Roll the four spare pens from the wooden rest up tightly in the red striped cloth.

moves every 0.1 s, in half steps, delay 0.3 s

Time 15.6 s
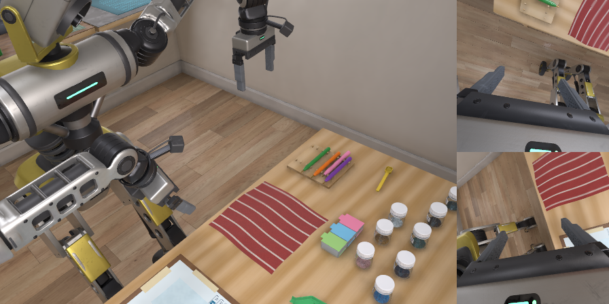C539 R460649401526586544563520425110e394603327 L508630483500600500436500423110e474576546

R500510478486496498500e498504498
R499508484492498499500e498506500
R501502494496498499500
R500502498
hold
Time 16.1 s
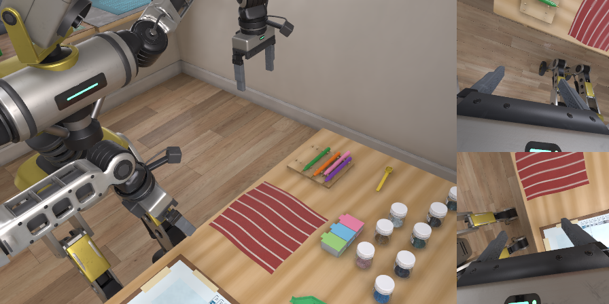C539 R460655391527592527567502426110e393605326 L508630482500600500436500423110e473576546

hold
hold
L504502499498496500500
L510506496496488501500e507516503
L519512495492476503500e515532504
L531520491488464504500e522542500
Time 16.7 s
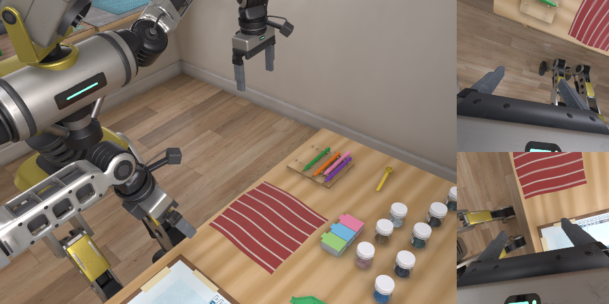C539 R460655390528593526568500427110e393605326 L508630483500600500436500423110e473576546

L540528485489454506500e532550497
L545536480489446510500e539554492
L550544473490440512500e544558485
L553548467492438513500e551556475
L556552458496436513500e556554469
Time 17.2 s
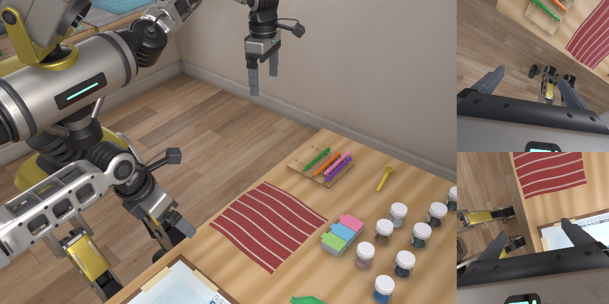C539 R460655390528593526568500427110e393605326 L514635480498600492458492409110e478584546

L555554452502436512500e560548456
Re502500500 L553550451508438511500e560538448
Re502500500 L551544451511442508500e558526444
L549538453514446502500e553514443
L546528460516452497500e546504446
